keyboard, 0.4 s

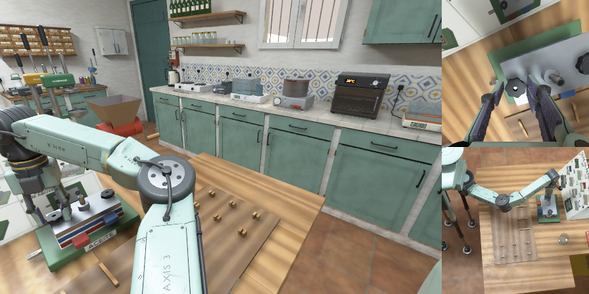R -429 385 409, -1 100 0, 88 0 48, 44. Base. Camera 1367, 0 43 90, 100 0 0

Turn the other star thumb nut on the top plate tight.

> q47
